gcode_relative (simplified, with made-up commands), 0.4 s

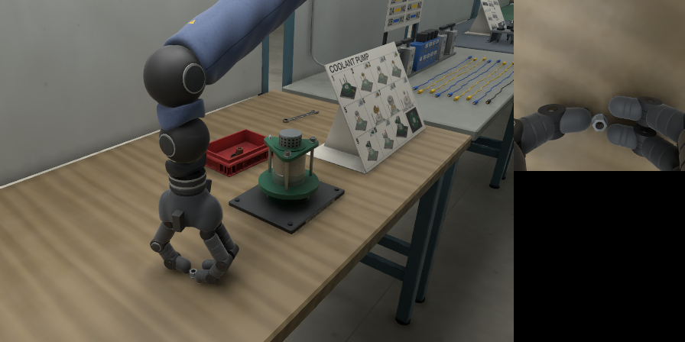R 483 -681 2, 1 0 -100, -65 76 0, 15, tips 0 -19 158, 15 18 160, -15 18 160. Base. Camera 707 -111 520, -47 -75 -46, -85 53 0

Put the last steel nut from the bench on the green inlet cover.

G91 G1 X-0.1 Y-0.1 Z0.6 A0.0 B0.0 C0.0 S6.3
M100 (thumb) 0.0 1.0 0.1
M100 (index) 0.0 -5.3 -0.1
M100 (middle) 0.0 -2.6 0.0
